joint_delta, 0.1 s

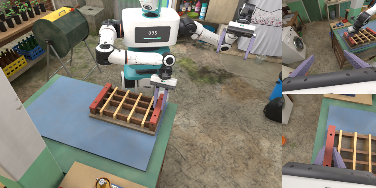R joints 93 8 -94 96 -107 95 114, 475 -7 969, 32 -16 -93, -44 -90 1, 31. L joints -5 63 65 123 -72 104 -8, 344 390 1192, 63 -44 -64, -57 -82 0, 128. Torso joints 391. Base. Camera 1147 -200 1701, -73 10 -68, 12 99 2

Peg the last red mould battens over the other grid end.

R495500496500495496502470 B500500500
